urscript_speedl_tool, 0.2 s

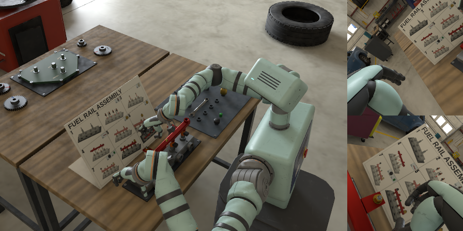R -62 1006 1020, 0 100 0, -97 0 24, 15, tips 14 20 90, 14 59 91, 6 36 62. L -103 897 684, 0 100 0, 87 0 -49, 81, tips 13 10 103, 18 -89 104, 3 -89 105. Base. Camera 1170, 2 66 75, 100 -3 0

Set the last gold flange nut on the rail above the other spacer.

speedl(in_tool([-0.227, -0.024, 0.005, 0.01, 0.01, 0.21]), a=5) # right
rq_move(209) # right
set_thumb([0.000, 0.000, 0.000]) # right
set_index([0.000, 0.000, 0.000]) # right
set_middle([0.000, 0.000, 0.000]) # right
speedl(in_tool([0.002, -0.001, 0.000, 0.00, 0.00, 0.00]), a=5) # left
rq_move(0) # left
set_thumb([0.000, 0.000, 0.000]) # left
set_index([0.000, 0.000, 0.000]) # left
set_middle([0.000, 0.000, 0.000]) # left
set_base([0.000, 0.000, 0.00])
